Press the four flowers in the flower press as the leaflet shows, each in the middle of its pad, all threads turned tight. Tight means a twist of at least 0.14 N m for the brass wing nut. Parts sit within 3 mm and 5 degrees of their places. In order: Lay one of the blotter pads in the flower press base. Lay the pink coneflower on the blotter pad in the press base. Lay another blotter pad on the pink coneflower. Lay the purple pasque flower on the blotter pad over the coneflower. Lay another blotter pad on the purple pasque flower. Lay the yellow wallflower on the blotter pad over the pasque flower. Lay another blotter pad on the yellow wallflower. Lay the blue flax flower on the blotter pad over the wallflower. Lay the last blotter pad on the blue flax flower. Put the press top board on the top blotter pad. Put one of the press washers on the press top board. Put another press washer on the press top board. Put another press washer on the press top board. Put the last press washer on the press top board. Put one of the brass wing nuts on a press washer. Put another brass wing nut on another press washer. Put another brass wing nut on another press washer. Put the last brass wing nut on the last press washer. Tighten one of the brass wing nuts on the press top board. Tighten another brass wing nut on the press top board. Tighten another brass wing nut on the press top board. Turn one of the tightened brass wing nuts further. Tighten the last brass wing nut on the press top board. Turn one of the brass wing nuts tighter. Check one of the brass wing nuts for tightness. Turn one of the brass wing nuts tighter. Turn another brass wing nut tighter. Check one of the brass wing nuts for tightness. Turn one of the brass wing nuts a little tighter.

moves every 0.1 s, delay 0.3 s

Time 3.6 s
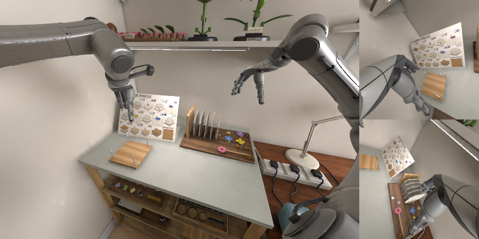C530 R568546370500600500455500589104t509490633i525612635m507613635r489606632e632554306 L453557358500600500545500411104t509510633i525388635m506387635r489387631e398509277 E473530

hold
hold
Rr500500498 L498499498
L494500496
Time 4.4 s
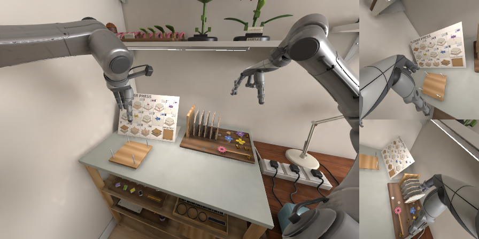C530 R568546370500600500455500589104t509490633i526612635m507613635r489544572e632554306 L451558358500600500545500411104t509510633i525388635m506387635r489387631e397509277 E473530

L453502474499499498500
L452502472499499498500
L452502471499499498500
L453503471498499499500
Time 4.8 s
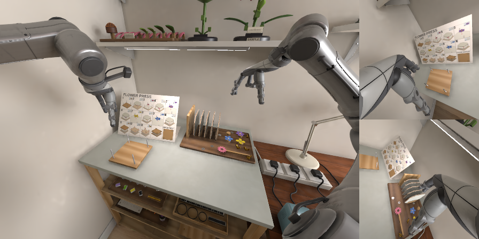C530 R568546370500600500455500589104t509490633i526612635m507613635r489544572e632554306 L437558350503600499546498411104t509510633i525388635m506387635r489387631e386511269 E473530

L453503470
L453503470
L452503470500500500500
L452504471500500501500
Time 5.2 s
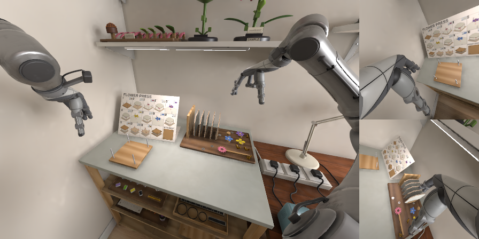C530 R569546370500600500455500589104t509490633i526612635m507613635r489544572e632554306 L417560339505600497547495412104t509510633i525388635m506387635r489387631e371514253 E473530

L453504471e483507457
L454504471501501502500e486506456
L454504471501502502500
L457503474501501502500
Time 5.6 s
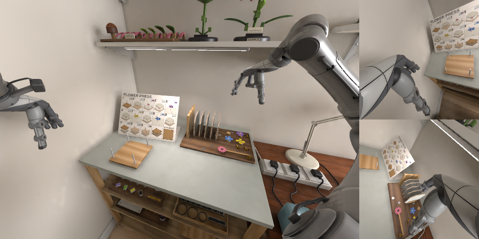C530 R569546370500600500455500589104t509490633i526612635m507613635r489544572e632554307 L397562327504600498547496412104t509510633i525388635m506387635r489387631e360518235 E473530

L463503478501501502500
L474503485
L484501490500500501500
L493500495500500501500
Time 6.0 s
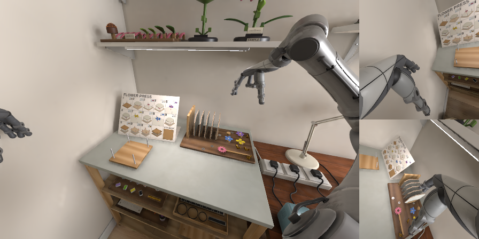C530 R569546370500600500455500589104t509490633i526612635m507613635r489544572e632554307 L378564316502600499546499411104t509510633i525388635m506387635r489387631e355521216 E473530

hold
hold
hold
hold
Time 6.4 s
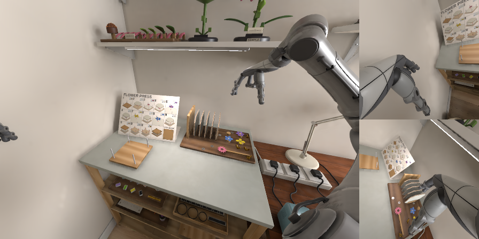C530 R569546370500600500455500589104t509490633i526612635m507613635r489544572e632554307 L372564313500600500545500411104t509510633i525388635m506387635r489387631e354523208 E473530

L500499498
hold
hold
L500499498
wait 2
R500502500501499500500t501505501i500496501m500497500
R499505502502498500500t501509501i500493501m500493500
R499509505503496500500t502511500i500490500m500490500
R499512509504494500500t502510500i500490500m500489500
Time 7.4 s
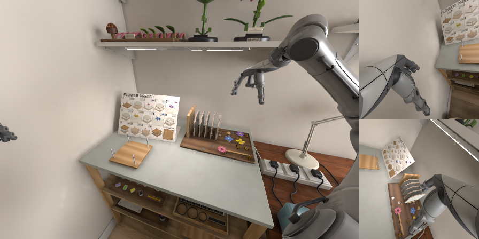C530 R569546370500600500455500589104t509490633i526612635m507613635r489544572e632554307 L372564313500600500545500411104t509510633i525388635m506387635r489387631e354523208 E473530

R498517513506492501500t502509500i500491499m500489500
R498521518508490501500t502510500i500491500m500489500
R499523521508489501500t502511500i500490500m500489500
R500523524508489501500t502511500i500489500m500489500
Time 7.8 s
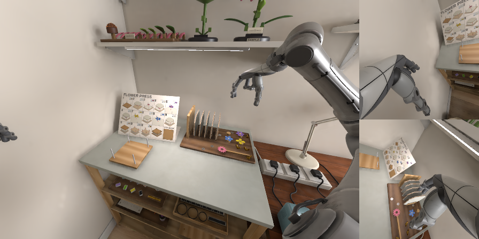C530 R568550373500600504450497587084t511502634i526601636m506603635r489544572e632558307 L372564313500600500545500411104t509510633i525388635m506387635r489387631e354523208 E473530

R500522526508488501500t502510500i500489500m500489500
R500522528509488502500t502509500i500489500m500489500
R500522529509489502500t501509500i500489500m500489500
R500522530508489502500t501509500i500489500m500489500
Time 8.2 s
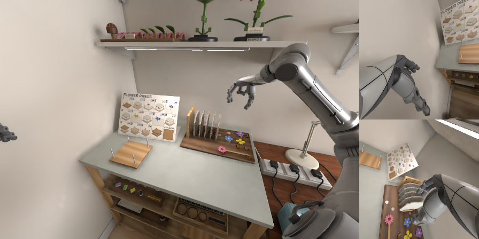C530 R567560383497599514438487577058t513514634i526589636m506589635r489544572e631570308 L372564313500600500545500411104t509510633i525388635m506387635r489387631e354523208 E473530

R500521530508489503500t501509500i500489500m500489500
R499522530508489503500t501509500i500494500m500495500
R499523531508489503500t500503500i500496500m500496500
R499523531507489503500t500503500
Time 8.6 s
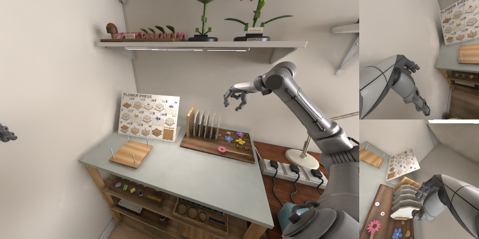C530 R567569396491597524426478563034t514525634i526575636m506575635r489544572e628579310 L372564312500600500545500411104t509510633i525388635m506387635r489387631e354523208 E473530

R498523529507489504500i500497499m500498499r500500499
R497522527507490504500t501509498i499494498m500495498r500500497
R497520523506492503500t500501500i500499500m501500500r501500500
R497518519505493503500t500504499i500499500m500498500r501500500
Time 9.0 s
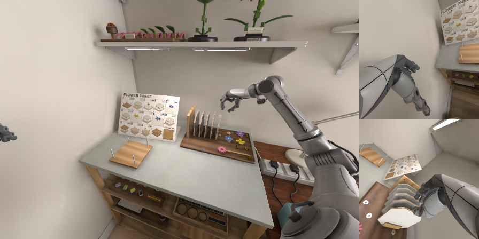C530 R567579410482593532418468547020t515532634i526568636m506568636r489544572e622586315 L372564312500600500545500411104t509510633i525388635m506387635r489387631e354523208 E473530

R497514514504495502500t499497501i500503501m500502501r500500501
R497510510503496502500
R498506505
R499503502501499500500
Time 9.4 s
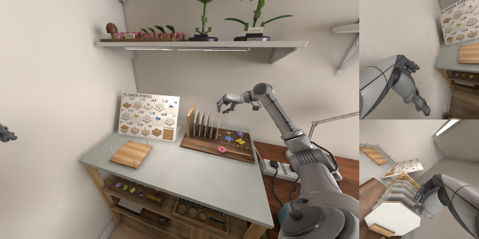C530 R565588421473589536414460533013t516536634i525565635m507566635r490544571e615591320 L372564312500600500545500411104t509510633i525388635m506387635r489387631e354523208 E473530

R499500500
hold
hold
hold
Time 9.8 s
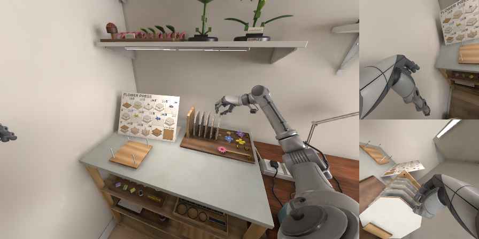C530 R564592424470588537414458529016t516534634i525567635m507567635r489544571e612593322 L372564312500600500545500411104t509510633i525388635m506387635r489387631e354523208 E473530

hold
hold
hold
R500498497
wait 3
R500500498
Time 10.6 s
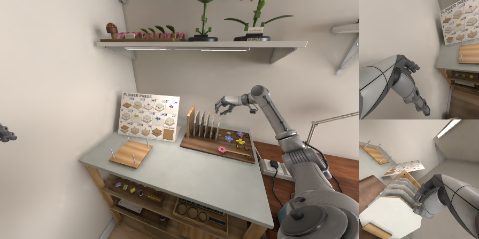C530 R564592424470588537414458529016t516534634i525567635m507567635r489544571e612593322 L372564312500600500545500411104t509510633i525388635m506387635r489387631e354523208 E473530

R501503498500500501500
R502507497
R502510497
R501512497
R501511498
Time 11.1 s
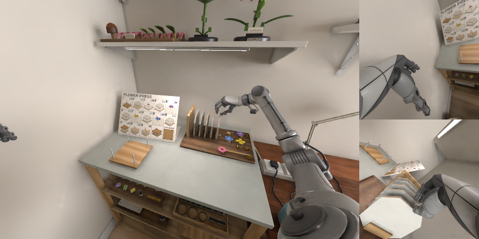C530 R564593424469588537414458529016t516534634i525567635m507567635r489544571e612594322 L372564312500600500545500411104t509510633i525388635m506387635r489387631e354523208 E473530

R500508499
R500505499
hold
hold
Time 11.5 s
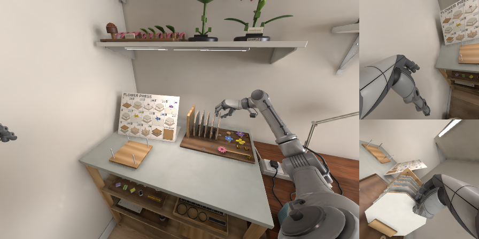C530 R565598423469587537414457529016t516534634i525567635m507567635r489544571e612597320 L372564312500600500545500411104t509510633i525388635m506387635r489387631e354523208 E473530

hold
Rt501504500i500497500m500497500
Rt501505500i500495500m500495500
hold
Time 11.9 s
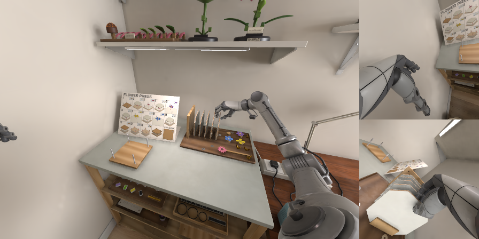C530 R565599423469587537414457529016t516534634i525567635m507567635r489544571e612597320 L372564312500600500545500411104t509510633i525388635m506387635r489387631e354523208 E473530

Rt501504500i500495500m500495500
Rt501504500i500495500m500495500
Rt500499500i500495500m500500499
Rt500501500i500496500m500499500
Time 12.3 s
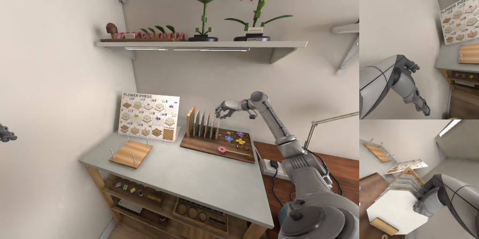C530 R565599423469587537414457529008t517538634i525563635m507563635r489544571e612597320 L372564312500600500545500411104t509510633i525388635m506387635r489387631e354523208 E473530

Rt501507498i500498499m500496498
Rt502514496i499496498m500493498r500500497
Rt502517495i498494497m500493497
Rt502515495r500500497
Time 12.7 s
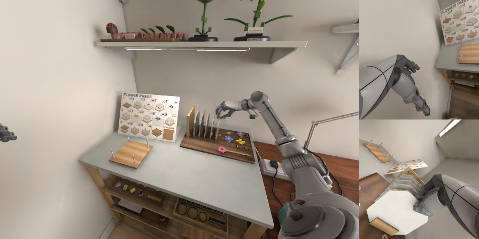C530 R565599423469587537414457529006t516538635i526558636m507562635r489544571e612597320 L372564312500600500545500411104t509510633i525388635m506387635r489387631e354523208 E473530

Rt501515495i498493497m499492496r500500497
R499498498t501514495i499493497r500500497
R499496498t501514495r500500497
R499492499500500499500t501514495r500501497
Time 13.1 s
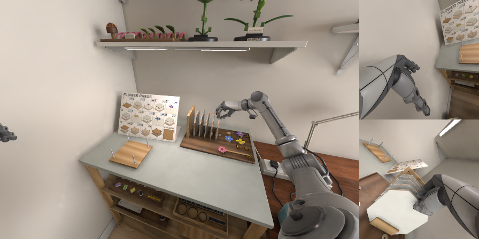C530 R565599423469588537414458529003t517541634i525559636m507561636r489544568e612597320 L372564312500600500545500411104t509510633i525388635m506387635r489387631e354523208 E473530

R499488499499500497500t501514495r500501497
R498485499498500493500t501514495r500501497
R497481499496500490500t501514495
R498478499496500488500t501514495r500501498
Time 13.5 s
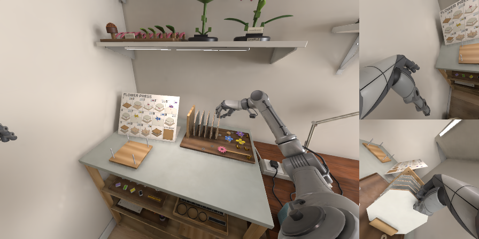C530 R565598423470588537414459529003t517541634i526558635m507561635r489544564e612596320 L372564312500600500545500411104t509510633i525388635m506387635r489387631e353523208 E473530

R500476498496500487500t501514495
R504476497497500489500t501514495r500502499
R508478496498500492500t501515495m500494498
R509482496499500496500t501515495
